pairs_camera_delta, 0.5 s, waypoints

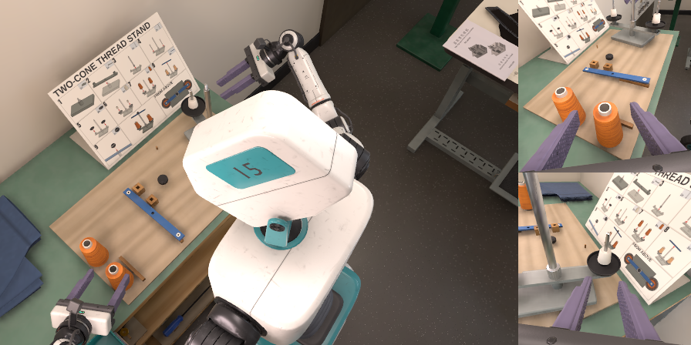R -111 -261 1498, -80 47 39, -27 -84 46, 42. L -381 266 1212, 11 -43 89, 99 13 -6, 82. Base. Camera 1334, 1 -48 -88

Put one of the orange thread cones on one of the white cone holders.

R: position x=+0 y=+0 z=+0 | L: position x=+5 y=-5 z=+67 rotation rx=-0.1 ry=-0.7 rz=-0.1 | base forward=+0 left=+0 turn_left=+0.0
